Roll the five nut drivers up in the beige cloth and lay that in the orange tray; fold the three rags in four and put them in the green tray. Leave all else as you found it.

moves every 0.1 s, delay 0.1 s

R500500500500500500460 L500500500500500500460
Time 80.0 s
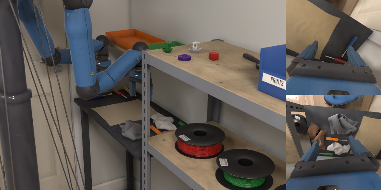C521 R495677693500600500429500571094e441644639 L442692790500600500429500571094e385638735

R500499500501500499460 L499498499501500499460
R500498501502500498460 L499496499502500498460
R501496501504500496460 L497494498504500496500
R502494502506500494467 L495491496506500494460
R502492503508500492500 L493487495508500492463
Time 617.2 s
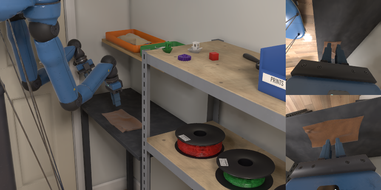C521 R464703735514599508450501587030e419666662 L429691782542589485582469548017e357671735

R492510524497500503500
R491513530497500503500
R491514532497500504500
R491514532496500504500
R491514529496500504500
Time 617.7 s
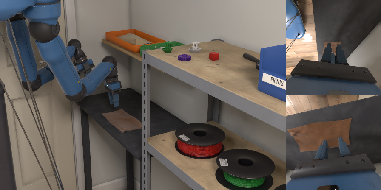C521 R459710751508600501450503587035e423658678 L429691782542589485582469548017e357671735

R492515525497501503500
R494515519498501502500
R496513514498501502500
R498511509
R499507505499501501500
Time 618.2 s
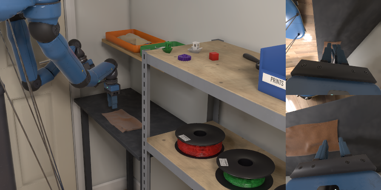C521 R456718761503600495451505587035e426649690 L429692782542589485582469548017e357671735

R499504502
R500501501
hold
hold
R500500500
R500502500
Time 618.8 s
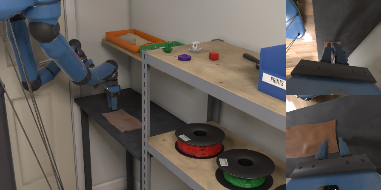C521 R456719762502600495452506587035e426648691 L429691782542589485582469548017e357671735

R501504499
R501505499499500499500
R500505499
R500505500
R500506499
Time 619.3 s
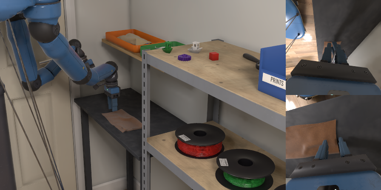C521 R456722761503600494452507587035e426647692 L429692782542589485582469548017e357671735

R500505500
R500505500
R500504500
R500503500
R500503500
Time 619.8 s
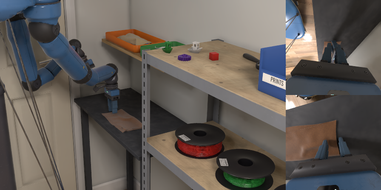C521 R456725761503600494452507587035e427646693 L429692782542589485582469548017e357671735

R500502500
R500501500
hold
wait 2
R500501500
R500502500
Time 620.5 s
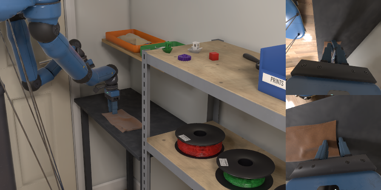C521 R456726761503600494452507587035e427646693 L429692782542589485582469548017e357671735

R500502500
R500503500
hold
hold
hold
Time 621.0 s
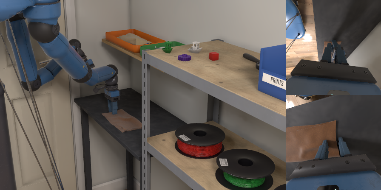C521 R456726761503600494452507587035e427645693 L429691782542589485582469548017e357671735

R500503499500500500500
hold
hold
R500503499499500500497
R500502499499499500500
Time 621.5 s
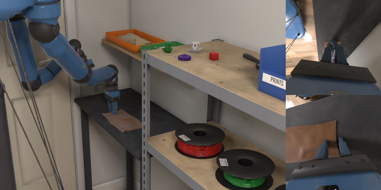C521 R456726761503600494452506587035e427646693 L429691782542589485582469548017e357671735

hold
R500502498
R501502497499500499500
R501502497499500499497
R501502497
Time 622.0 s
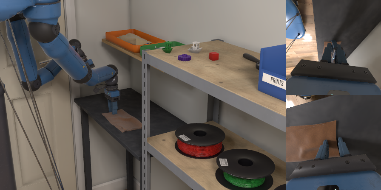C521 R457726761504600494451507587029e427646693 L429691782542589485582469548017e357671735

R501502497498500500497
R501502496
R501502496499500499497
R502503496499500499500
R502503496498500499497
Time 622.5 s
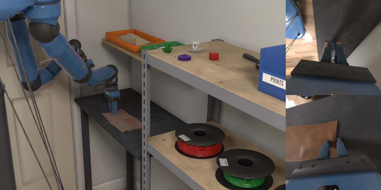C521 R457726761504600493451508587025e427646693 L429691782542589485582469548017e357671735

hold
R502503496498500499497
R502503495
R502503495498500499497
hold
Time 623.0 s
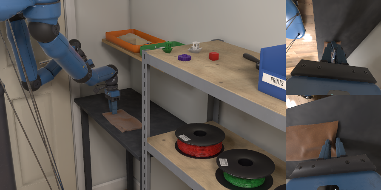C521 R457726760505600491451510587018e427645693 L429691782542589485582469548017e357671735

R502503496498500499497
R502503495497500499500
R501503496497500499497
R501503495497500499500
R501503496498500499497
